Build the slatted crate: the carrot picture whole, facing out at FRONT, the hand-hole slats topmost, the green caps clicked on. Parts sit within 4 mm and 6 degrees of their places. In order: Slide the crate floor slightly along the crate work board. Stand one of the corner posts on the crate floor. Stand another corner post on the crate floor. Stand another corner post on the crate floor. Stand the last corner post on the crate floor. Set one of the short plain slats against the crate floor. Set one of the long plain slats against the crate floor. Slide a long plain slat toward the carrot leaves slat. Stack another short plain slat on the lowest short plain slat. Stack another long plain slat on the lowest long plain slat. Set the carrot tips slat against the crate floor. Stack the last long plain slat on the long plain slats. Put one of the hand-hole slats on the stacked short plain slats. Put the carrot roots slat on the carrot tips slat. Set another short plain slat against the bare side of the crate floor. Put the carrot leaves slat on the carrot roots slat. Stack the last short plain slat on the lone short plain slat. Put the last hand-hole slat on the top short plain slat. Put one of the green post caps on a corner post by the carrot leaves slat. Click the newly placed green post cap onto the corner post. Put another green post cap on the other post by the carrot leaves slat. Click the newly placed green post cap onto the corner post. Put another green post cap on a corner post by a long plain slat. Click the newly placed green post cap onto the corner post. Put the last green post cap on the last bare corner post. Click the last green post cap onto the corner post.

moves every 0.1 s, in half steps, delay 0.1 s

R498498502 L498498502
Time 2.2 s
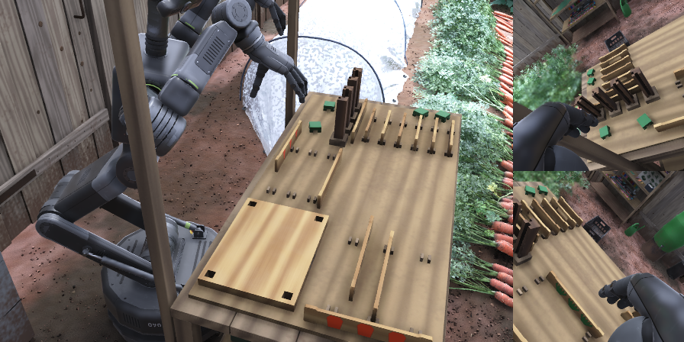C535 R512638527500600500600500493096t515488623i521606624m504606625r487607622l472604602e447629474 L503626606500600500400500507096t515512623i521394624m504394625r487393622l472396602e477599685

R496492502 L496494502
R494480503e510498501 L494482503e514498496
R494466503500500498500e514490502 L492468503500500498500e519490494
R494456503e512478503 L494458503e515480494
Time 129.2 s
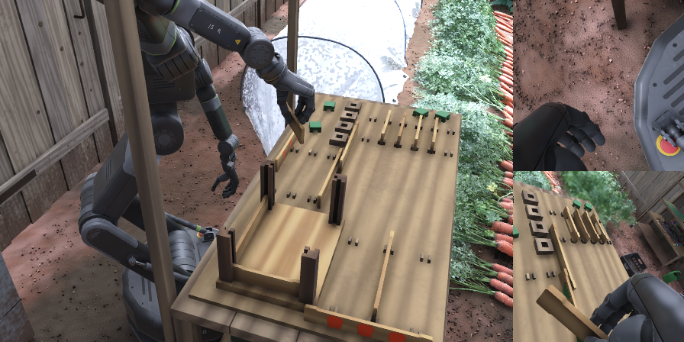C535 R519647513500600500594500534003t515536624i520555625m504554625r487551622l472551609e437557485 L462816662436576493424435493042t515482625i521425625m504425625r488424622l473422609e446691676

B504503437
Ri500489496 B503503443
B503502451
B502502458
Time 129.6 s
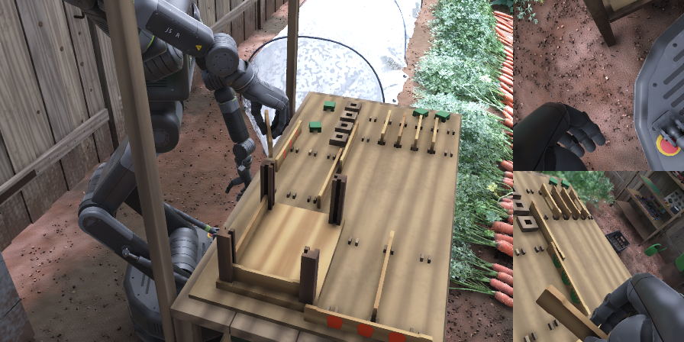C535 R504647500500600500599500516003t515536624i521555626m504554625r487551622l472551609e418557488 L476816657435576505424435507042t515482625i521425625m504425625r488424622l473422609e464691674

B502502467
B501502476
B501501485
hold
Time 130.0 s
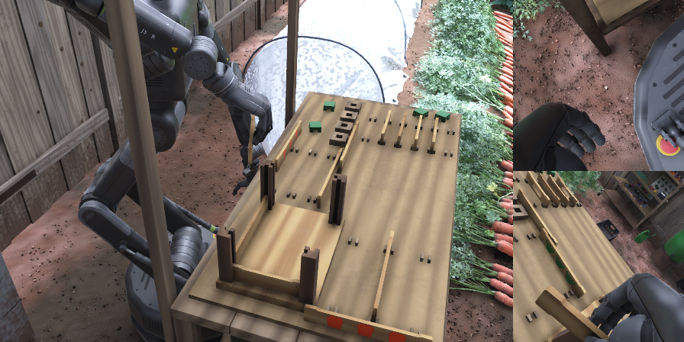C535 R496647495500600500600500507003t515536624i521555626m504554625r487551622l472551609e408557491 L483816654436576511425435514042t515482625i521425625m504425625r488424622l473422609e473691671

hold
hold
hold
hold
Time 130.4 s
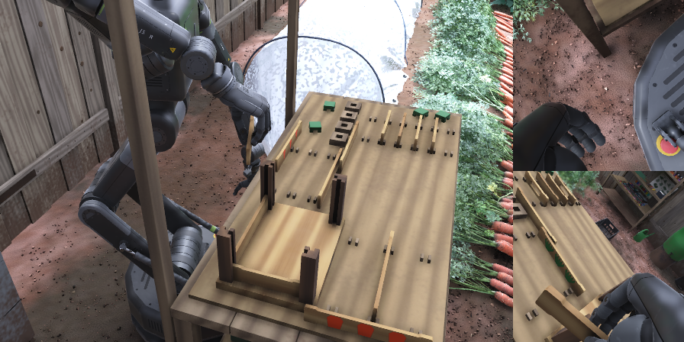C535 R495647494500600500600500506003t515536624i521555626m504554625r487551622l472551609e407557491 L483816654436576511425435514042t515482625i521425625m504425625r488424622l473422609e474691671

R503498492500508500500e502496504
R506498477500518500500e509490509
R508500461500530500500e516484514
R510500447500542500500e517486510
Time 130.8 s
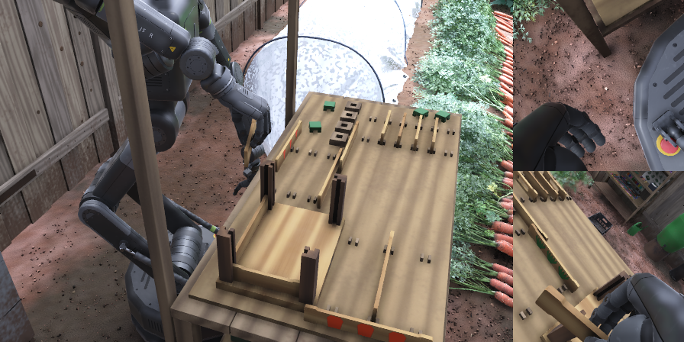C535 R496647491500600500600500497003t515536624i521555626m504554625r487551622l472551609e407556492 L483816654436576511425435514042t515482625i521425625m504425625r488424622l473422609e474691671

R511500434500550500500e518492502
R510498424500556500500e522492500
R509500422500560500500e519504486
R512500424498560500500e508526465
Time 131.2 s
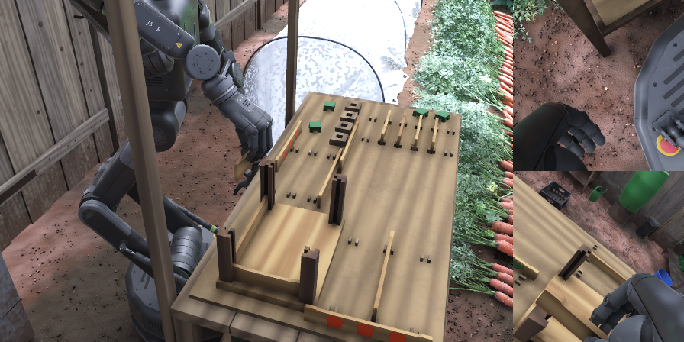C535 R497647476500600501592501460003t515536624i521555626m504554625r487551622l472551609e411554493 L483816654436576511425435514042t515482625i521425625m504425625r488424622l473422609e474691671

R512498424498560500500e500544448
R511498422498560500500e501554439
R511498422500560500500e509556441
R512500424500560500500e529538456
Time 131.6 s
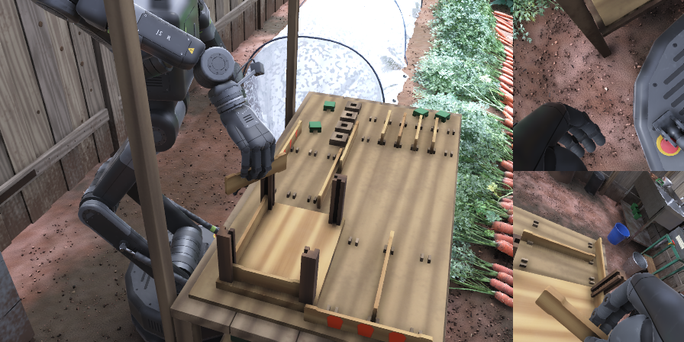C535 R499648458500600500565500424003t515536624i521555626m504554625r487551622l472551609e412562483 L483816654436576511425435514042t515482625i521425625m504425625r488424622l473422609e474691671

R512500426498558500500
R512498426498558502500
R512498426500560500500
R510500426500558500500
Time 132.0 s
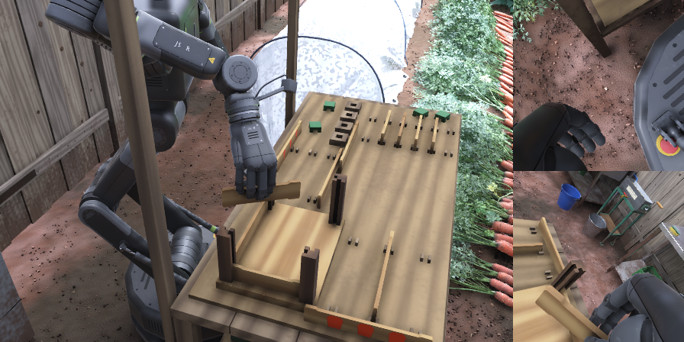C535 R501648441500600500526500403003t515536624i521555626m504554625r487551622l472551609e421567475 L483816654436576511425435514042t515482625i521425625m504425625r488424622l473422609e474691671

R508500431498554500500
R507502441498546500500e555512490
R507508459498534500500
R505518473500522500500
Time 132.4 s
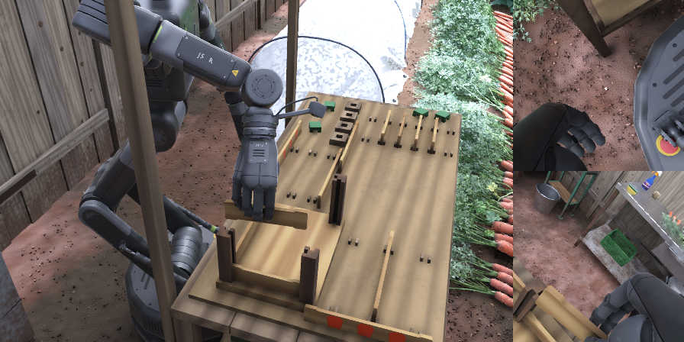C535 R502649427500600500488500401003t515536624i521555626m504554625r487551622l472551609e433570472 L483816654436576511425435514042t515482625i521425625m504425625r488424622l473422609e474691671

R503526488500510500500
R502528498
R502516502
R500504504t502514495r500499500
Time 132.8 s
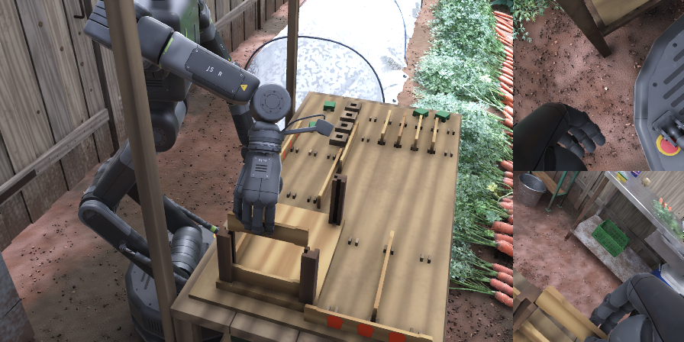C535 R503654424500600500481500402003t515536624i521555626m504554625r487551622l472551609e438574470 L483816654436576511425435514042t515482625i521425625m504425625r488424622l473422609e474691671

R500498504
hold
hold
R500498502498504500500t501514496r501497499
R500498502498510498500
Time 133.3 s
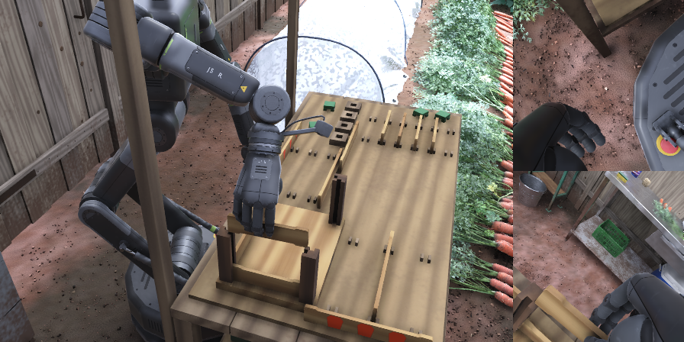C535 R503654424500600500481500402003t515536624i521555626m504554625r487552622l472551609e438574470 L483816654436576511425435514042t515482625i521425625m504425625r488424622l473422609e474691671

hold
R500496502
hold
hold
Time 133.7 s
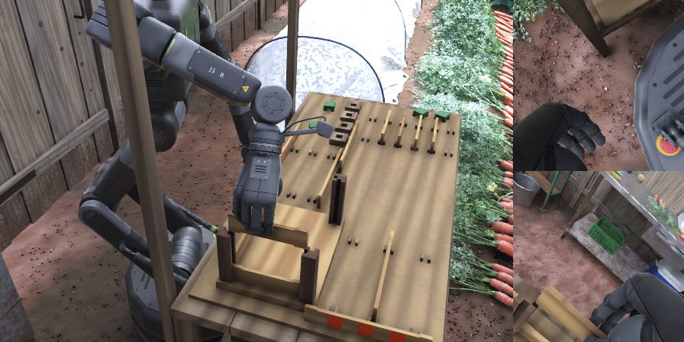C535 R503654424501600499476499403003t515536625i521554626m504554625r487551622l472551609e439574470 L483816654436576511425435514042t515482625i521425625m504425625r488424622l473422609e474691671

R500502502
R500504502
R500508502502500502500
R502512502
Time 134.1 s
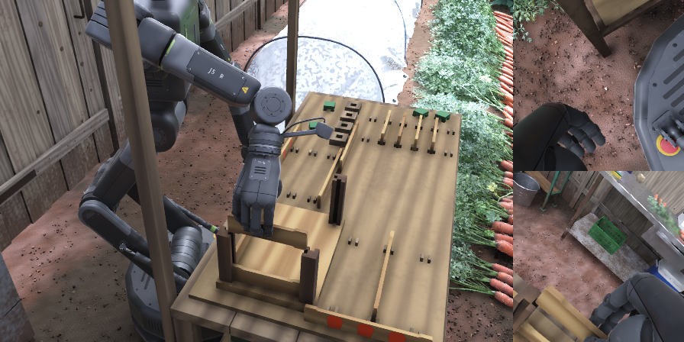C535 R503655424501600499477500403003t515536625i521554626m504554625r487551622l472551609e439574470 L483816654436576511425435514042t515482625i521425625m504425625r488424622l473422609e474691671

R502514502500500500500
R500510502
R500504502
hold
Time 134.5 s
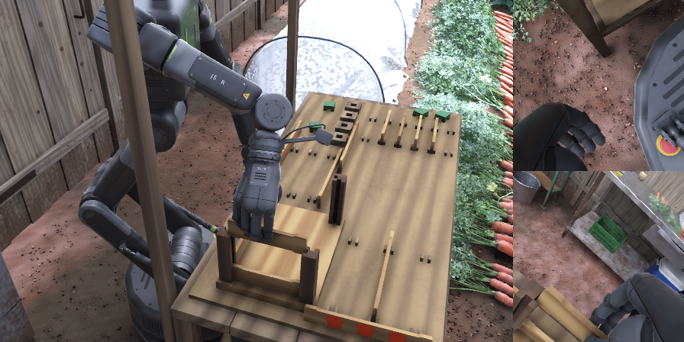C535 R503658424500600500477500403003t515536625i521554626m504554625r487551622l472551609e439576469 L483816654436576511425435514042t515482625i521425625m504425625r488424622l473422609e474691671

hold
R502512502
R502528502
R502544502e513516492
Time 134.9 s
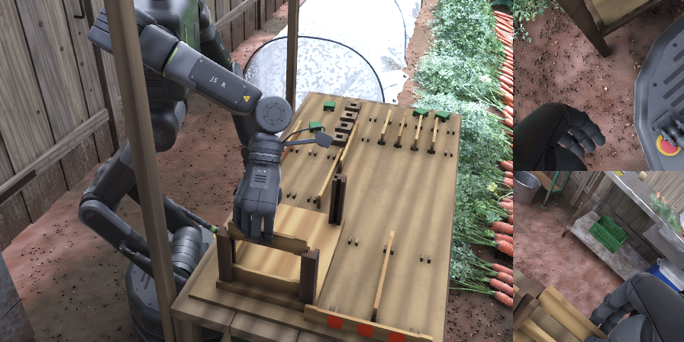C535 R503660424500600500477500403003t515536625i521554626m504554625r487551622l472551609e440576468 L483816654436576511425435514042t515482625i521425625m504425625r488424622l473422609e474691671

R500554502e517522490
R500556502e517526488
R500554502
R502540502
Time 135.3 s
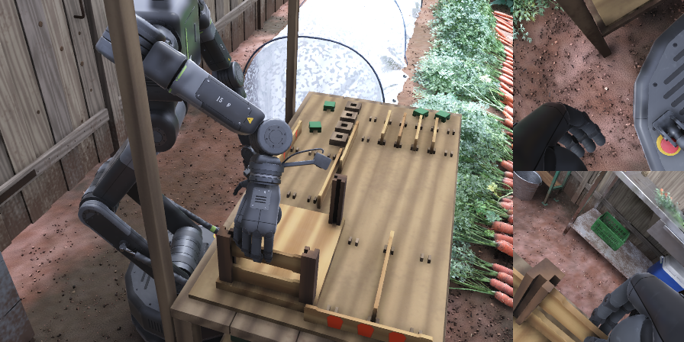C535 R503672424500600500477500403003t515536625i521554626m504554625r487551622l472551609e443581466 L483816654436576511425435514042t515482625i521425625m504425625r488424622l473422609e474691671

R500526502t501511497i499492497m500499500r500499499
R500510502t500504499i500497499r500499500
Rt500499500i500501500m500501500r500501500
Rt500499500i500501500r500501500l500502500
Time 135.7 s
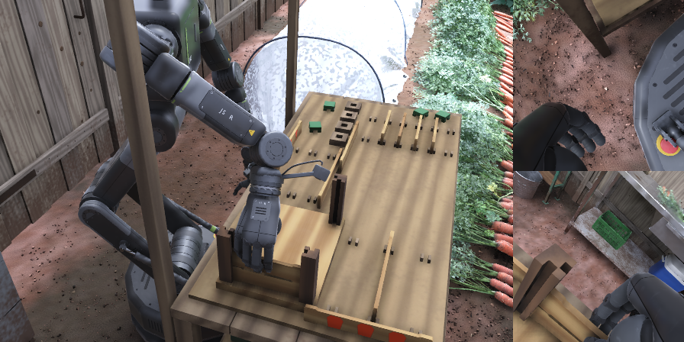C535 R503677424500600500477500403004t515535625i521555626m504554625r487551622l472551609e445585465 L483816654436576511425435514042t515482625i521425625m504425625r488424622l473422609e474691671

Rt500498500i500502500m500502500r500502500l500503500
Rt500498500i500502500m500503500r500503500l500504500
Rt500495500i500507500m500507500r500507500l500507500
R502498502t500497500i500505500r500510500l500510500
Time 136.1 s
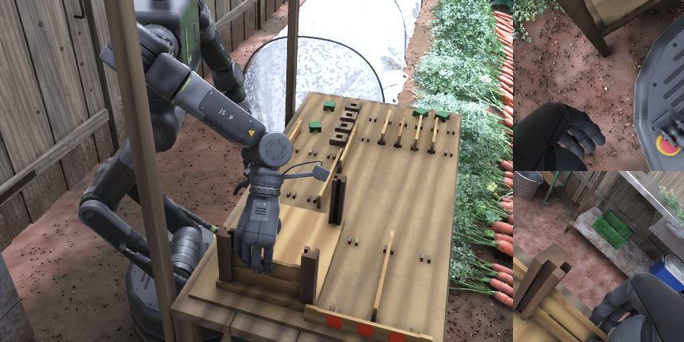C535 R503678424500600500477500403010t515532625i521558626m504557625r487554622l472554609e445585464 L483816654436576511425435514042t515482625i521425625m504425625r488424622l473422609e474691671

Rt500499499
Rt500501499l500506500
Rr500501499
hold
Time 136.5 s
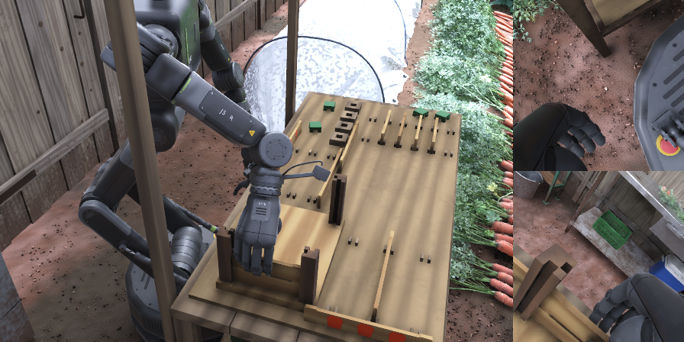C535 R503678424500600500477500403016t515531624i521562626m504562625r487563622l472564609e445585464 L483816654436576511425435514042t515482625i521425625m504425625r488424622l473422609e474691671

hold
R500482502
R500462502
R502442502500498500500
R506434503500494500500m500501500
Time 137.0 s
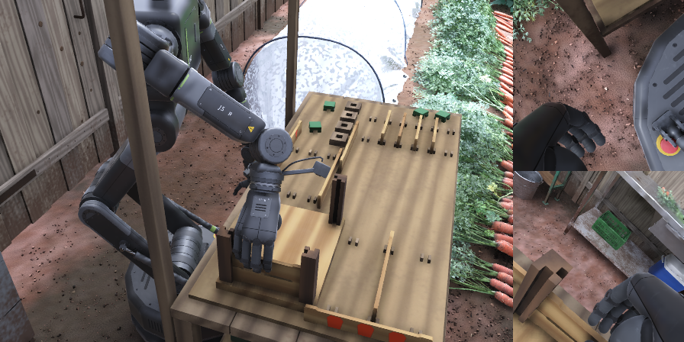C535 R503674424500600500477500403016t515531624i521562626m504562625r487563621l472565609e444583465 L483816654436576511425435514042t515482625i521425625m504425625r488424622l473422609e474691671

R521440506500484500500
R537454510500474500500e501482510
R556462512500460502500e507488507
R568462513500452502500
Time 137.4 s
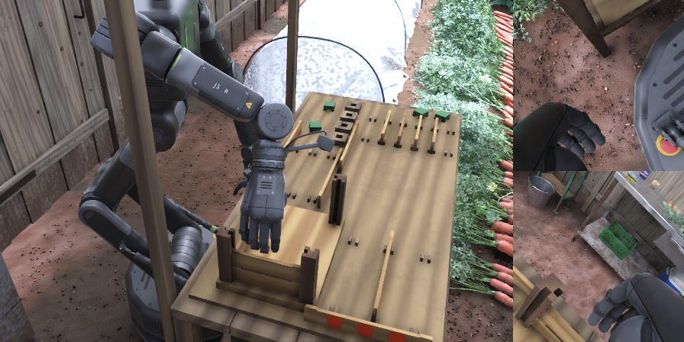C535 R507662425501600500488500401016t515531624i521562626m504563625r487563621l472565609e441578468 L483816654436576511425435514042t515482625i521425625m504425625r488424622l473422609e474691671

R566464513500454500500
R556472512500460498500
R539488510498472498500
R523506507498482500500
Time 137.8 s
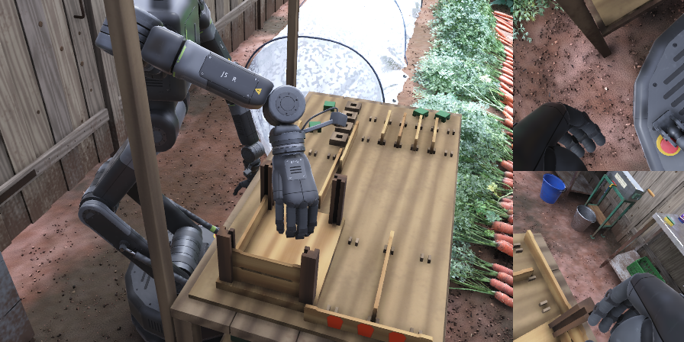C535 R520655427500600500521500402016t515531624i521562626m504563625r487563621l472565609e443578468 L483816654436576511425435514042t515482625i521425625m504425625r488424622l473422609e474691671

R513520505
R504526502
R500518502
hold
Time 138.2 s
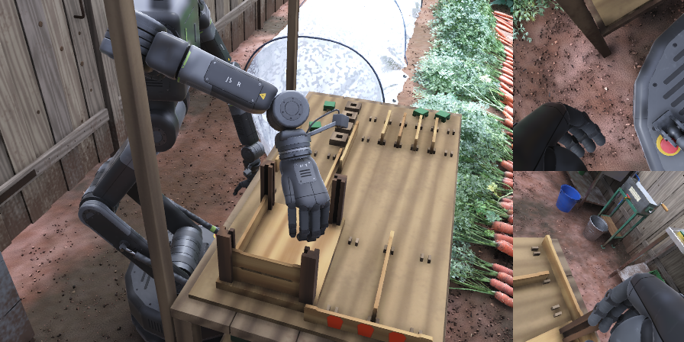C535 R524659428500600500529500404016t515531624i521562626m504563625r487563621l472565609e444580467 L483816654436576511425435514042t515482625i521425625m504425625r488424622l473422609e474691671

R500498502
R500498502500498500500
hold
R500498502500500500500
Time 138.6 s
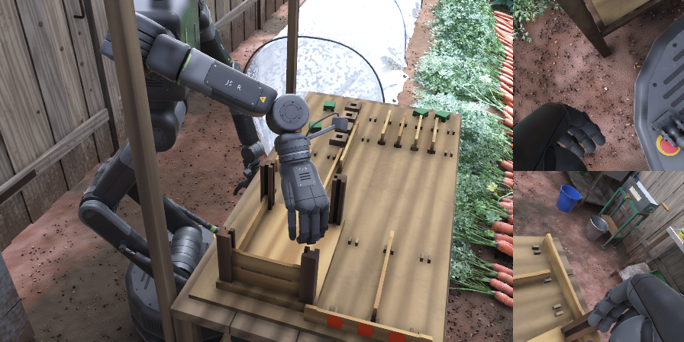C535 R524660428500600500530500404016t515531624i521562626m504563625r487563621l472565609e444581466 L483816654436576511425435514042t515482625i521425625m504425625r488424622l473422609e474691671

hold
Re489520489
Re475550475
Re475564471
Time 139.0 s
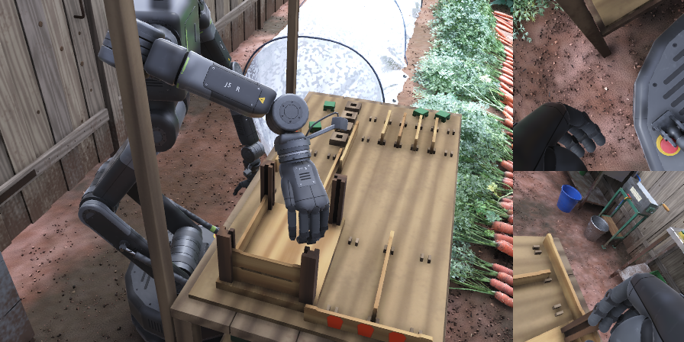C535 R524660428500600500530500405016t515531624i521562626m504563625r487563621l472565609e443582465 L483816654436576511425435514042t515482625i521425625m504425625r488424622l473422609e474691671

Re479566474
R502498502e484564480
Re488562483
Re490558487
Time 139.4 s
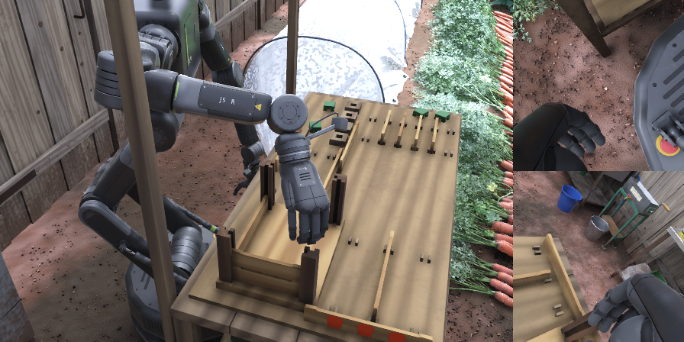C535 R524660428500600500530500404016t515531624i521562626m504563625r487563621l472565609e438596460 L483816654436576511425435514042t515482625i521425625m504425625r488424622l473422609e474691671

Re493548491
Re495536494
hold
R500498502
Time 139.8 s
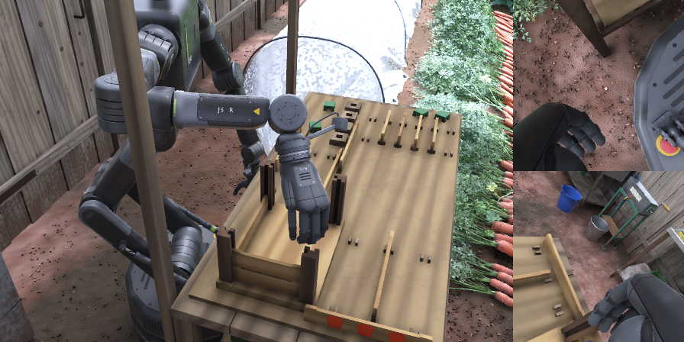C535 R524660428500600500530500404016t515531624i521562626m504563625r487563621l472565609e437607458 L483816654436576511425435514042t515482625i521425625m504425625r488424622l473422609e474691671

hold
hold
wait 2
Re500486502
hold
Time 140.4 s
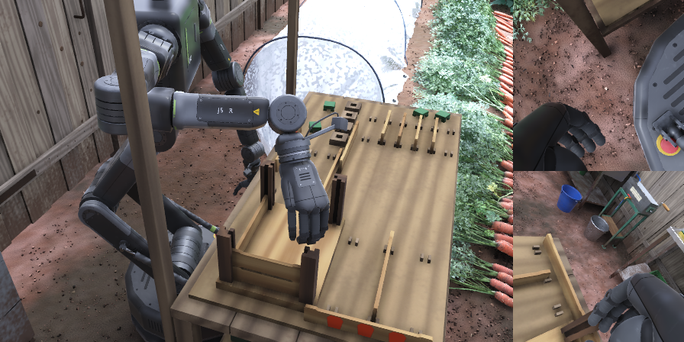C535 R523660427500600500530500404016t515531624i521562626m504563625r487563621l472565609e437607458 L483816654436576511425435514042t515482625i521425625m504425625r488424622l473422609e474691671

R500490502e502478504
R500478502e498486502
R500460504500498500500e496494500
R499452506500492500500e488502499
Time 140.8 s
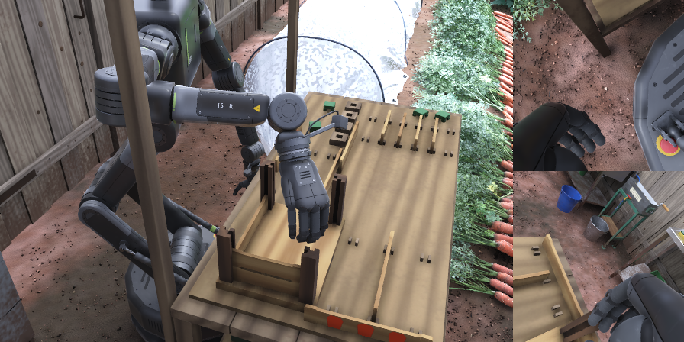C535 R524658428500600500530500405016t515531624i521562626m504563625r487563621l472565609e437603458 L483816654436576511425435514042t515482625i521425625m504425625r488424622l473422609e474691671

R497458510500482500500
R496480517500470500500
R494504519500462500500
R499524524500454500500
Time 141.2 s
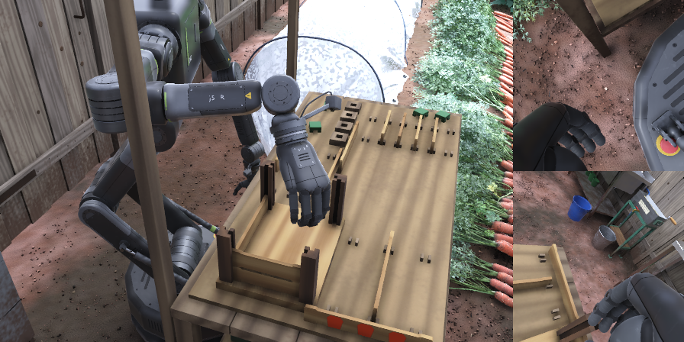C535 R523650429500600500542500409016t515531624i521562626m504563625r487563621l472565609e433609458 L483816654436576511425435514042t515482625i521425625m504425625r488424622l473422609e474691671

R501534526500450500500
R503544526500444502500
R511550527500440502500
R535554522500442500500
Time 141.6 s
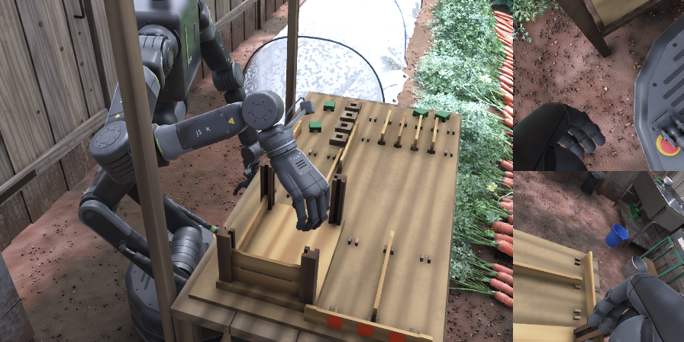C535 R523657434500600500573500431016t515531624i521562626m504563625r487563621l472565609e431636459 L483816654436576511425435514042t515482625i521425625m504425625r488424622l473422609e474691671

R558556516500448500500
R569548504500464498500e540490498
R568536494500480498500e559520507
R570532492500484498500e579550521
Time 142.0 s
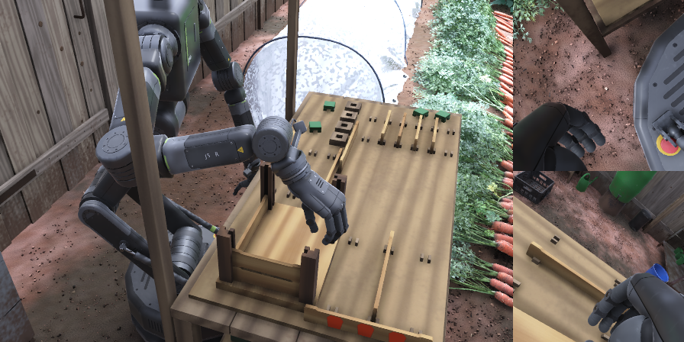C535 R533669437500600500593500462016t515531624i521562626m504563625r487563621l472565609e436638460 L483816654436576511425435514042t515482625i521425625m504425625r488424622l473422609e474691671

R582534493498486500500e598554533
R596540491498486500500
R594534492498488498500
R580530491498490498500
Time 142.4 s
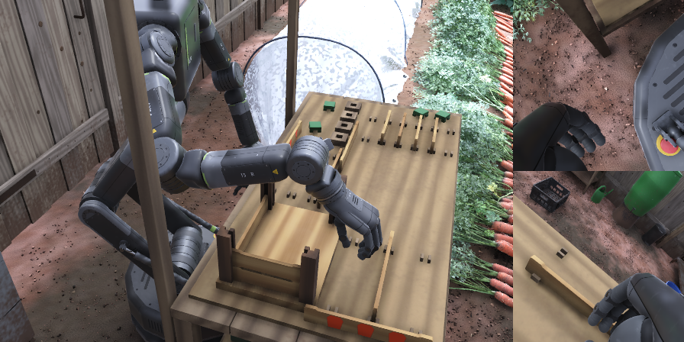C535 R550677435500600501596500473016t515531624i521562626m504563625r487563621l472565609e456647466 L483816654436576511425435514042t515482625i521425625m504425625r488424622l473422609e474691671

R556520494498492500500
R536512496
R516504496
R504500500500500498500
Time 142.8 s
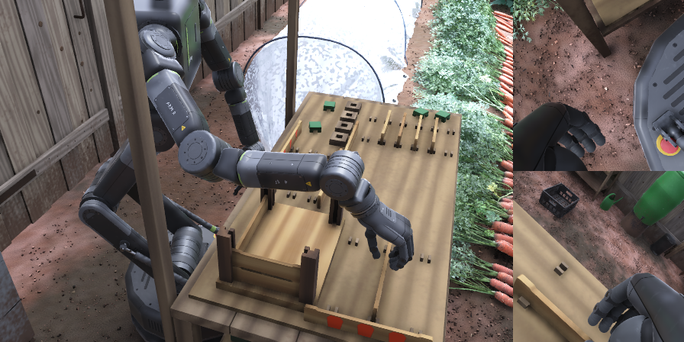C535 R564683434500600500598501479016t515531624i521562626m504563625r487563621l472565609e473646473 L483816654436576511425435514042t515482625i521425625m504425625r488424622l473422609e474691671

hold
R498498500500500500500
hold
hold
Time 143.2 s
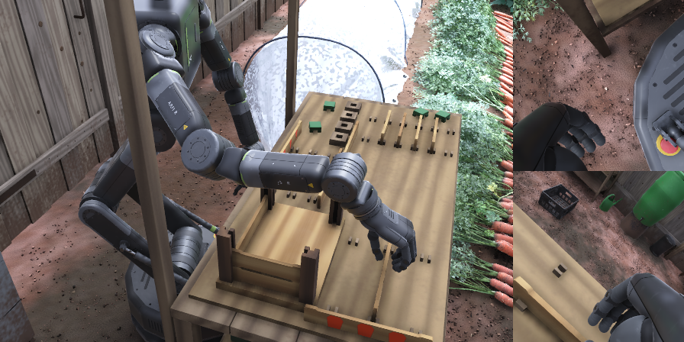C535 R565683433500600500598500480016t515531624i521562626m504563625r487563621l472565609e474646473 L483816654436576511425435514042t515482625i521425625m504425625r488424622l473422609e474691671

hold
hold
hold
R496496500
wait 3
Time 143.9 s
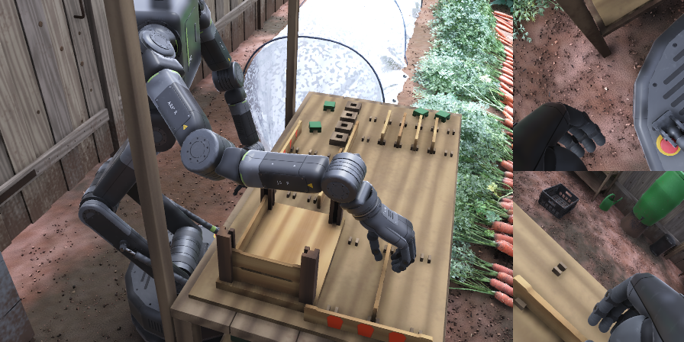C535 R564683433500600500598500480016t515531624i521562626m504563625r487563621l472565609e473646473 L483816654436576511425435514042t515482625i521425625m504425625r488424622l473422609e474691671

R500508502
R500520502
R500532502
R500536502t500502500i500499499m500498500r500499500l501499500
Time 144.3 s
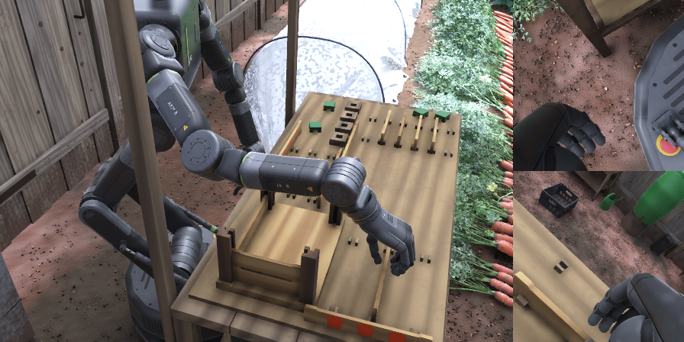C535 R564686433500600500598500479016t515531624i521562626m504563625r487563621l472565609e474647473 L483816654436576511425435514042t515482625i521425625m504425625r488424622l473422609e474691671

R498532502t500503500i500497499m500499500
R498520502t500501500i500499500m500498500
R498508502t500503500i500498500m500499500
R500502502t501508498i500496499m500498499
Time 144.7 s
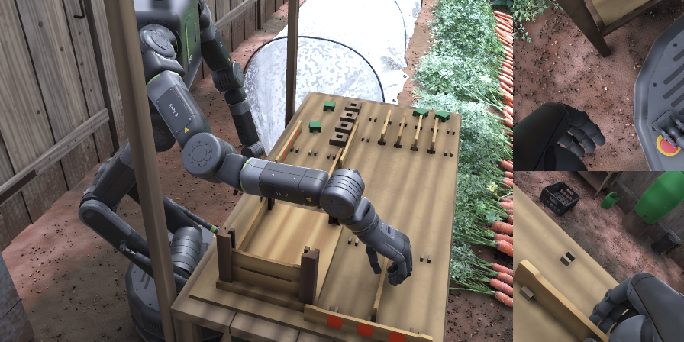C535 R564693433500600500598500480013t515533624i521560625m504561625r487562621l473564609e474649474 L483816654436576511425435514042t515482625i521425625m504425625r488424622l473422609e474691671

Rt500499500i500501500m501500500
Rt500500501i500499500m500498500r500498500l500498500
Rt499497501i500501501m500496501r500496500l500496500
Rt500498500i500501500
